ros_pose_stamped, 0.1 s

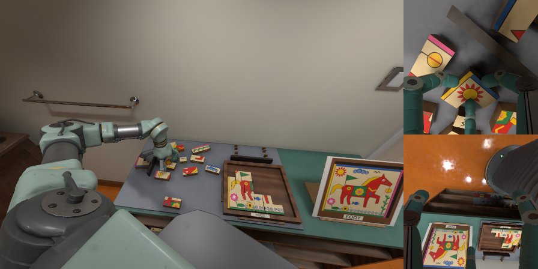R 266 -382 1098, 0 0 -100, 0 100 0, 142, tips 0 -82 147, 71 41 147, -71 41 147. L 391 441 792, 0 0 -100, -2 100 0, 40, tips 0 27 133, 24 -14 133, -25 -15 133. Base. Camera 95 44 1418, 63 39 -68, 52 -85 0
right_pose: {position: {x: 0.2661, y: -0.3824, z: 1.0981}, orientation: {x: -0.002, y: -1.000, z: 0.000, w: 0.001}}
right_gripper: {position: 0.1421}
right_thumb: {thumb_x: 0.0000, thumb_y: -0.0818, thumb_z: 0.1467}
right_index: {index_x: 0.0707, index_y: 0.0408, index_z: 0.1467}
right_middle: {middle_x: -0.0707, middle_y: 0.0408, middle_z: 0.1467}
left_pose: {position: {x: 0.3910, y: 0.4409, z: 0.7919}, orientation: {x: -0.008, y: 1.000, z: -0.001, w: 0.001}}
left_gripper: {position: 0.0404}
left_thumb: {thumb_x: 0.0000, thumb_y: 0.0275, thumb_z: 0.1333}
left_index: {index_x: 0.0243, index_y: -0.0142, index_z: 0.1329}
left_middle: {middle_x: -0.0248, middle_y: -0.0150, middle_z: 0.1334}
base: {forward: 0.0000, left: 0.0000, turn_left: 0.000}

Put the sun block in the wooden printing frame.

right_pose: {position: {x: 0.2662, y: -0.3826, z: 1.0981}, orientation: {x: -0.002, y: -1.000, z: -0.001, w: 0.001}}
left_pose: {position: {x: 0.3911, y: 0.4405, z: 0.7966}, orientation: {x: -0.008, y: 1.000, z: -0.002, w: 0.000}}
left_gripper: {position: 0.0253}
left_thumb: {thumb_x: 0.0000, thumb_y: 0.0199, thumb_z: 0.1303}
left_index: {index_x: 0.0173, index_y: -0.0096, index_z: 0.1293}
left_middle: {middle_x: -0.0167, middle_y: -0.0089, middle_z: 0.1284}
base: {forward: 0.0000, left: -0.0001, turn_left: 0.000}
